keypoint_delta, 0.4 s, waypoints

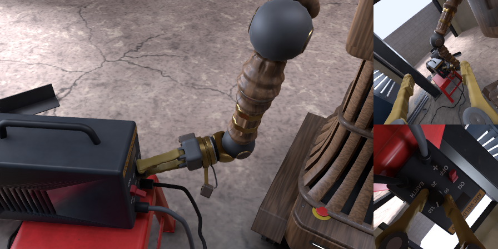R -91 600 487, -96 15 -22, -4 -91 -42, 32. L 397 282 296, -86 7 51, 49 41 77, 100. Camera 1000, 0 69 72, 100 1 0

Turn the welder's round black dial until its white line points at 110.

R501513503497466475501481511 L500500500500500500500500500
